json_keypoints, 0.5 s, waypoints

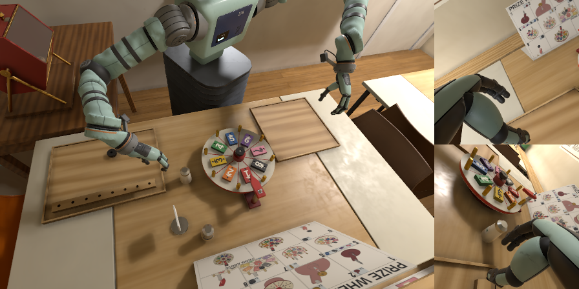R 347 -539 105, 1 1 -100, 83 56 1, 43, tips 13 12 104, 18 67 106, 3 67 105. L 595 42 192, -9 -28 -96, -94 33 -1, 57, tips 13 -4 104, 18 -74 105, 4 -74 105. Base. Camera 684 -635 706, -37 42 -83, 68 73 7
{"right": {"points": [345.7, -539.9, 225.0, 320.7, -556.4, 104.6, 372.7, -521.4, 105.4], "thumb": [12.7, 11.7, 104.2], "index": [18.3, 67.0, 105.7], "middle": [3.3, 66.9, 105.1]}, "left": {"points": [606.4, 75.9, 306.5, 559.0, 55.1, 191.5, 632.0, 29.3, 192.2], "thumb": [12.7, -4.2, 104.3], "index": [17.7, -74.2, 105.0], "middle": [3.7, -74.3, 105.4]}, "base": [0.0, 0.0, 0.000]}

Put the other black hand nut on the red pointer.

{"right": {"points": [166.5, -614.2, 179.8, 136.3, -622.9, 59.9, 196.0, -604.5, 59.8], "thumb": [12.8, 11.5, 104.2]}, "left": {"points": [606.4, 75.8, 306.6, 558.9, 55.2, 191.6, 632.3, 29.3, 192.2], "thumb": [12.8, -4.2, 104.2], "index": [17.6, -74.4, 105.0], "middle": [3.8, -74.5, 105.4]}, "base": [-0.1, 0.0, 0.000]}
